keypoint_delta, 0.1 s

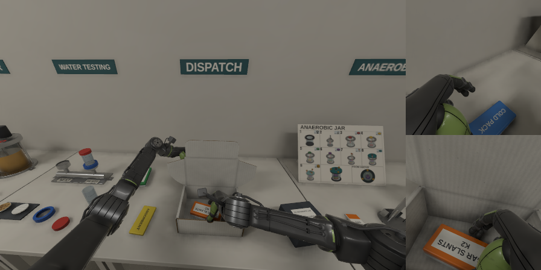R 29 517 369, -40 91 11, 27 1 96, 64, tips 16 4 125, 24 83 126, 7 83 125, -10 42 58, -22 41 52. L -43 455 581, 60 75 -26, -46 6 -89, 91, tips 15 6 124, 24 -99 125, 6 -100 125, -10 -40 66, -21 -39 60. Base. Camera 1341, 0 44 90, 100 0 0

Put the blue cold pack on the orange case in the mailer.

R500495500502500505500500496t499504500i500503500m500503500r500499506l501499503 L500500500498500496502500504t500501500i500499500m500500500r500500500l501500500
